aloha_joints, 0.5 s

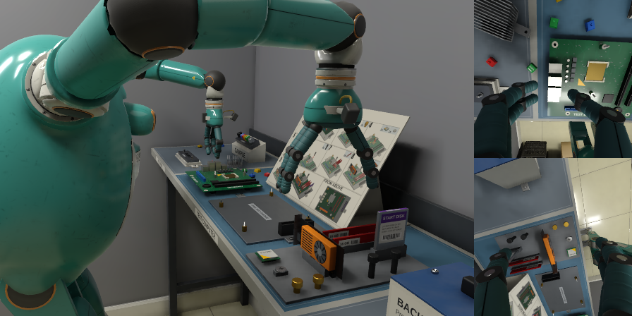R joints 87 101 -71 104 -75 90 37, 400 -444 1043, 0 -1 -100, -98 21 0, 126, tips 0 -75 146, 12 74 147, -12 74 147. L joints 80 78 -72 109 -87 80 -42, 441 293 931, 0 -2 -100, 0 -100 2, 45, tips 0 32 145, 12 -31 146, -12 -31 146. Torso joints 475. Base. Camera 45 -966 1223, 35 91 -23, 94 -35 2
[1.399, 1.358, -1.251, 1.894, -1.512, 1.402, -0.729, 0.36, 0.000, 0.032, 0.145, 0.012, -0.031, 0.146, -0.012, -0.031, 0.146, 1.522, 1.757, -1.248, 1.821, -1.307, 1.562, 0.641, 1.00, 0.000, -0.075, 0.146, 0.012, 0.074, 0.147, -0.012, 0.074, 0.147, 0.475, 0.000, 0.000, 0.000]

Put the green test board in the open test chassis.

[1.346, 1.329, -1.273, 1.898, -1.574, 1.345, -0.707, 0.36, 0.000, 0.032, 0.145, 0.012, -0.031, 0.146, -0.012, -0.031, 0.146, 1.522, 1.758, -1.247, 1.822, -1.307, 1.562, 0.641, 1.00, 0.000, -0.075, 0.146, 0.012, 0.074, 0.147, -0.012, 0.074, 0.147, 0.475, 0.000, 0.000, 0.000]
